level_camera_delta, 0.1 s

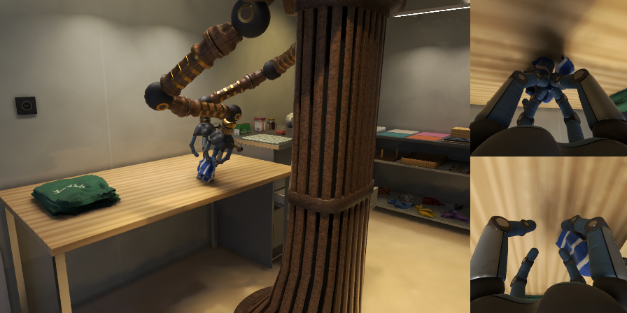R -165 400 1825, 0 100 0, 2 0 -100, 76, tips 0 -48 179, 48 0 179, 0 48 179, -48 0 179. L -108 403 1643, -35 91 23, 14 30 -94, 11, tips 0 15 173, 12 0 173, 0 -15 173, -14 1 173. Base. Camera 1319, 0 22 98, 100 0 0

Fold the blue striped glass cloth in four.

R503503492499500498498t500501500i499500500m500499500r501500500 L506508492501500502489t500480486i469500476m500531477r531499476 B500500500
